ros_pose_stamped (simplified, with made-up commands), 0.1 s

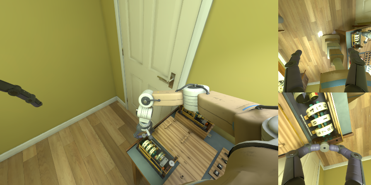R 382 -245 80, 0 0 -100, 19 98 0, 20, tips 0 -19 129, 0 18 130. L 400 160 530, 0 0 -100, 0 -100 0, 126, tips 0 75 146, 0 -74 147. Base. Head -30 40. Camera 90 -43 738, 66 -38 -65, -50 -87 0
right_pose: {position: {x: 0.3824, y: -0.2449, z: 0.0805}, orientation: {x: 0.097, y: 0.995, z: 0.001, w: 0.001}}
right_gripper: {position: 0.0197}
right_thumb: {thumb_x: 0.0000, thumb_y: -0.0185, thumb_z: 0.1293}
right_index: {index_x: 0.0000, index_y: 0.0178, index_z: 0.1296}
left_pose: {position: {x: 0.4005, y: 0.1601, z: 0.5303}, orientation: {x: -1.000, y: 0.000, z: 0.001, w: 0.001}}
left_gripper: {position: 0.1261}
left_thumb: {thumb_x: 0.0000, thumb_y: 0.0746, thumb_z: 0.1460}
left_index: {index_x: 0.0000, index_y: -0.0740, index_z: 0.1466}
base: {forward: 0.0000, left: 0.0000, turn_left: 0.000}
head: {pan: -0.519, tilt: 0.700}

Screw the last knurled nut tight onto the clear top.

right_pose: {position: {x: 0.3821, y: -0.2447, z: 0.0796}, orientation: {x: 0.100, y: 0.995, z: 0.000, w: 0.001}}
right_gripper: {position: 0.0258}
right_thumb: {thumb_x: 0.0000, thumb_y: -0.0226, thumb_z: 0.1292}
right_index: {index_x: 0.0000, index_y: 0.0219, index_z: 0.1296}
left_pose: {position: {x: 0.4007, y: 0.1601, z: 0.5302}, orientation: {x: -1.000, y: 0.000, z: 0.001, w: 0.001}}
base: {forward: 0.0001, left: 0.0001, turn_left: 0.000}
head: {pan: -0.518, tilt: 0.700}
